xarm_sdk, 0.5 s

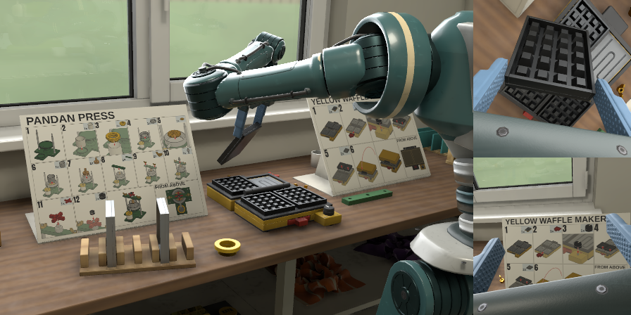R 488 -221 393, 89 44 -7, 45 -88 13, 110. L 485 336 236, 24 14 -96, 73 -68 9, 92. Base. Camera -841 688 563, 93 -23 -29, -23 -97 3
right.set_servo_cartesian([487.8, -220.6, 393.1, 119.0, -81.7, 87.6])
right.set_gripper_position(850)
left.set_servo_cartesian([484.6, 335.7, 236.4, 174.7, -15.3, 48.6])
left.set_gripper_position(708)
base.move(0.0, 0.0, 0.0)

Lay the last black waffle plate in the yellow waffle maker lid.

right.set_servo_cartesian([487.6, -220.8, 393.2, 118.7, -81.7, 87.9])
left.set_servo_cartesian([558.7, 260.0, 203.4, 182.0, -19.9, 27.1])
left.set_gripper_position(646)
base.move(0.2, 0.0, 0.0)
